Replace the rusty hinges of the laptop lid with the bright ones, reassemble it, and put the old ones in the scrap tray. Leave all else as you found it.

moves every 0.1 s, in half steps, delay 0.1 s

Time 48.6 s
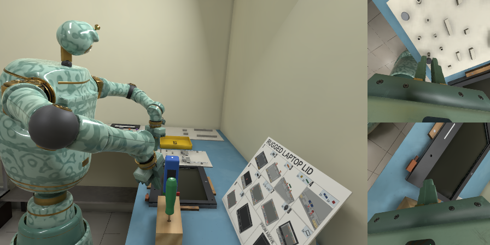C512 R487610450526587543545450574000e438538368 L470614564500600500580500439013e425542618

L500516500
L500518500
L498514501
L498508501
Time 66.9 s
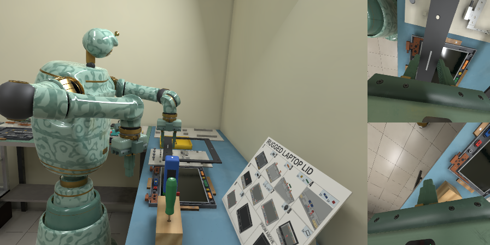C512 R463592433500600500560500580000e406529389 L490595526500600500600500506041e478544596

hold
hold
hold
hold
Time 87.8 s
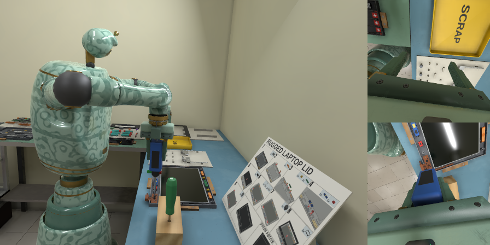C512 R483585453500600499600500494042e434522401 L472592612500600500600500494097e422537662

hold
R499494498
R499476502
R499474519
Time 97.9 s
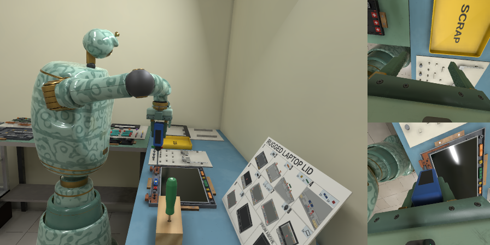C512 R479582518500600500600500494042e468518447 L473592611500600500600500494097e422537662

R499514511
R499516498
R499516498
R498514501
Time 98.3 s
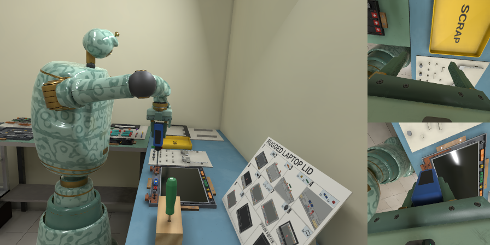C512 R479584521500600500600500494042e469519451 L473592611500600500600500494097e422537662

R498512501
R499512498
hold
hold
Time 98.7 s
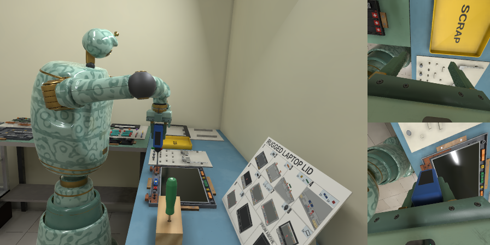C512 R479585521500600500600500494042e469520451 L473592611500600500600500494097e422537662

hold
hold
R500510500
hold
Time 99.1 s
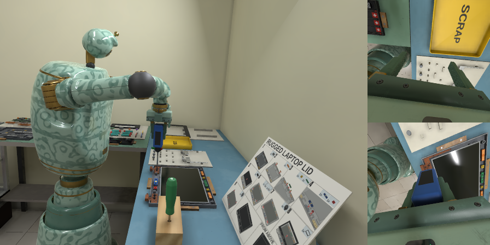C512 R479585521500600500600500494042e469520451 L473592611500600500600500494097e422537662

hold
hold
hold
R499512498
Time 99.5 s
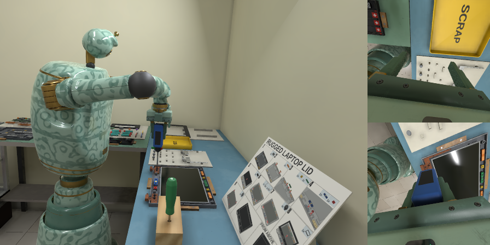C512 R479585521500600499600500494042e469520451 L473592611500600500600500494097e422537662

hold
hold
hold
hold
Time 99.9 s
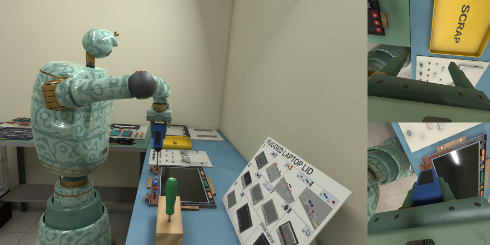C512 R479585521500600500600500494042e469520451 L473592611500600500600500494097e422537662

hold
hold
hold
hold
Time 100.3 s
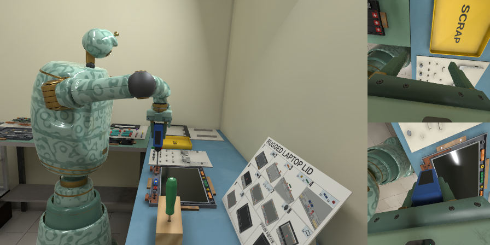C512 R479585521500600500600500494042e469519451 L473592611500600500600500494097e422537662

hold
hold
hold
hold
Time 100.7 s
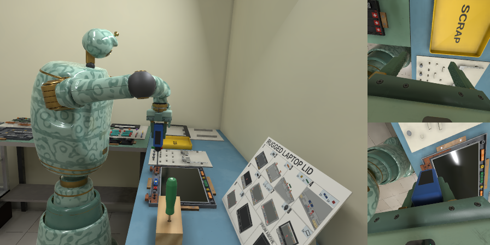C512 R479585521500600500600500494042e469519451 L473592611500600500600500494097e422537662

hold
hold
hold
hold
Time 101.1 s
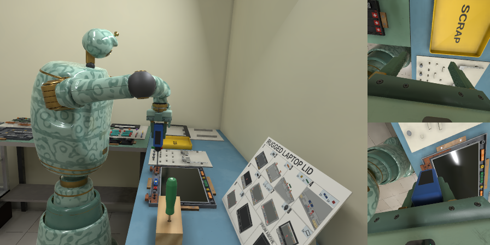C512 R479585521500600500600500494042e469519451 L473592611500600500600500494097e422537662

hold
hold
hold
R499490498 L504506462500498500460e534500488
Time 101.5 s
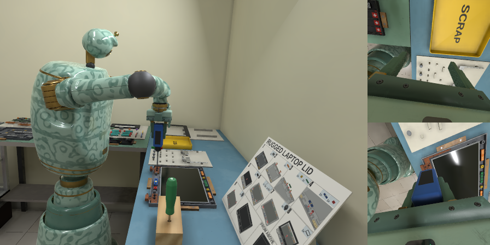C512 R479585521500600500600500494042e469519451 L473592611500600500600500494097e422537662

R498464494 L507512423500496500460
R496436478 L508514398502496499460
R490426457 L504516391500496500460
R486440429 L505514388499496498463
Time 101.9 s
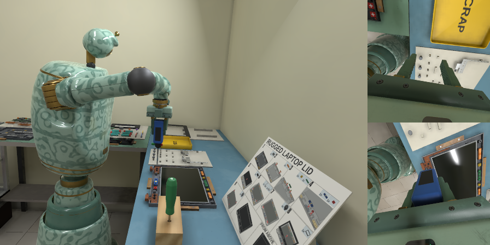C512 R479578519500600500600500494042e467515449 L474594598500600501600500496053e434539658

R484462407 L507516388499496498500
R480482395 L507516388500496500500e590522422
R480490393 L505516388498496501500
R480494393 L506516390498496499500
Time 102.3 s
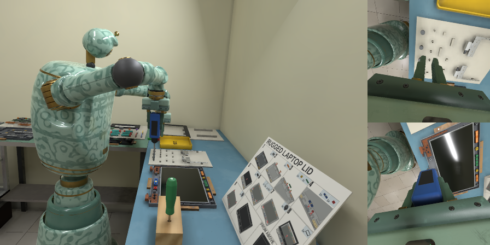C512 R475569502500600500600500494042e459510432 L475598574500600501600500500016e455544643

R480494393 L506518390498496499500
R479496392 L505516388500496500500
R479494392 L505516388500496500500
R479494392 L506518390499496498500
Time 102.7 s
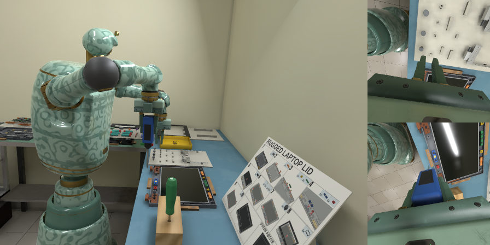C512 R471568479500600501600500494042e445511412 L477602551499600501600501503016e469550622

R480494393 L507522394498496499500
R480494393 L508534404498496499500
R480494393 L506544419498496499500
R480494393 L503550453
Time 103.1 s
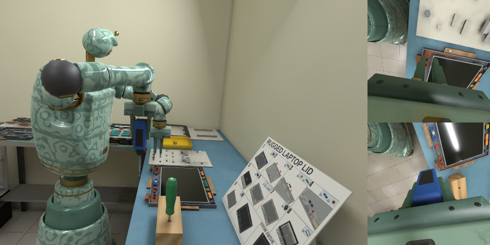C512 R467568457500600501600500494042e425516397 L478607528500600501600500506016e475554600

R482494399 L502546485
R483496418 L502530501
R488496437 L501510502500500500500
R494496464
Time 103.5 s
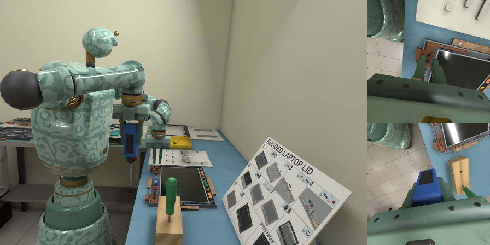C512 R463567436500600501600500494042e408523390 L479616522500600500600500507016e474560594

hold
R498498499498500501500
R498498501 L499500502
hold
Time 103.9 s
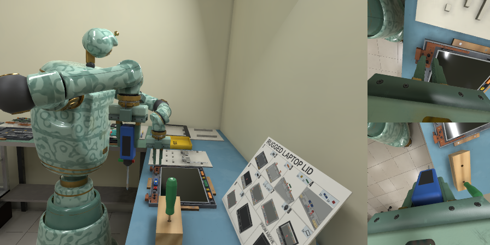C512 R462567432500600500600500494042e405525389 L479616522500600500600500507016e474560593

hold
L498514501
L498528501
L498530501
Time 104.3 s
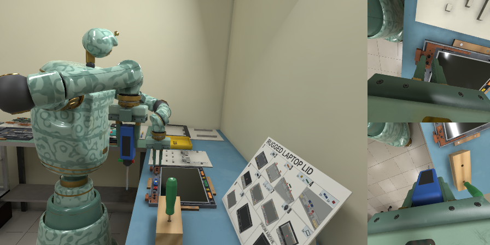C512 R462567432500600500600500494042e405525389 L478618522500600500600500507016e474561593

L500524500
hold
L498504501
hold
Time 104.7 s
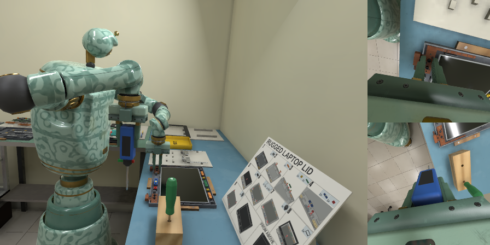C512 R462567432500600500600500494042e405525390 L478622522500600500600500507016e473564593

L500500500500500500492
L500498500
hold
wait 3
L498486501
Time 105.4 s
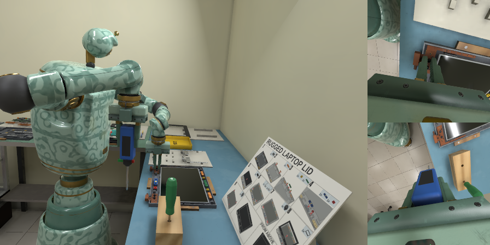C512 R462567432500600500600500494042e405525390 L478622522500600500600500507009e473564593

L499470502
L499450513500508500500
L499440527500518500500
L501446556500524500500
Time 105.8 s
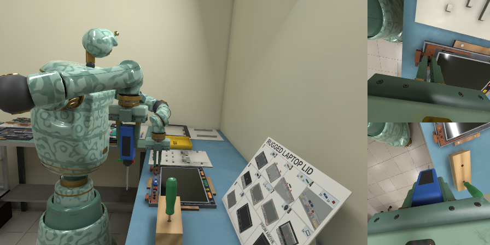C512 R462567431500600500600500494042e405525390 L478616523500600500600500505009e474560594

L501460583500528500500
L500478600500530500500
L499492604501532502500
L501500604501532502500
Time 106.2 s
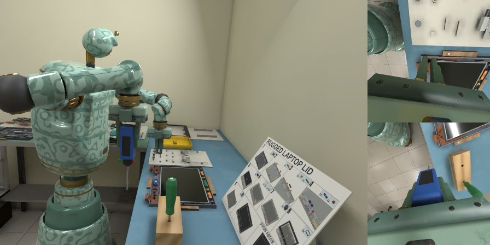C512 R462567432500600500600500494042e405525390 L479608538501600500599499485009e473552610

L500508602501530502500
L499522592502528499500
L499534575502524499500
L500542544502516499500
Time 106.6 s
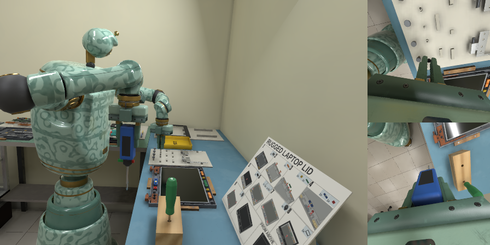C512 R462567432500600500600500494042e405525389 L479610559500600499593500463009e464549630

L500540515
L498526501500502500500
hold
hold
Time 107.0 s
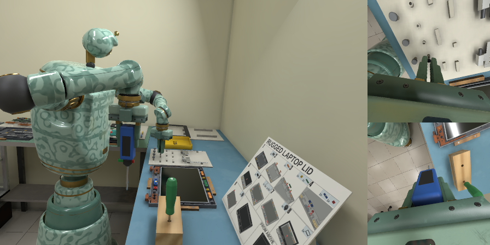C512 R462567431500600500600500494042e405525389 L479617564500600500590500456009e461552634

hold
L500506500
L500512500
L498516501
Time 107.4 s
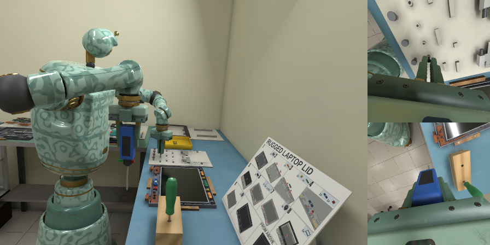C512 R462567432500600500600500494042e405525390 L479618565500600500590500456009e461552634

L498514501
hold
hold
hold
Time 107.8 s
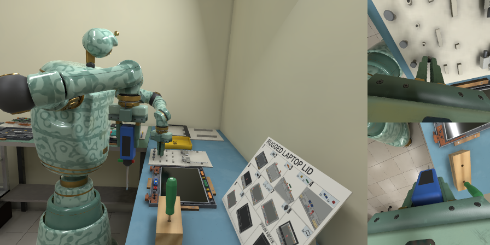C512 R462567432500600500600500494042e405525390 L479621564500600500590500456009e460554633

L501502502
L501504502500500500508
L498504501
hold
hold
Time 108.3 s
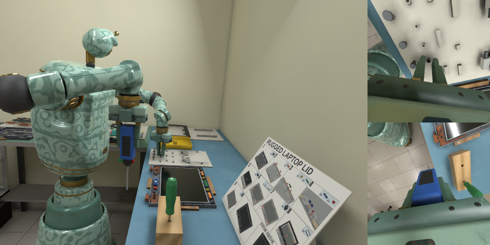C512 R462567432500600500600500494042e405525390 L479622565500600500590500456017e460554633

hold
hold
L500474500500506500500
L500448494500514500500
L500442477500524500500
